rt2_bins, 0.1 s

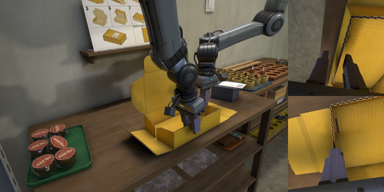R 266 33 68, 0 0 -100, 27 96 0, 0. L 231 225 56, -5 -26 -97, 96 -27 2, 30. Base. Camera 2 729 390, 61 -70 -36, -77 -63 -7

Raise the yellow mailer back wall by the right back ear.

0 128 128 128 128 128 128 255 130 131 143 129 131 132 173 128 128 128
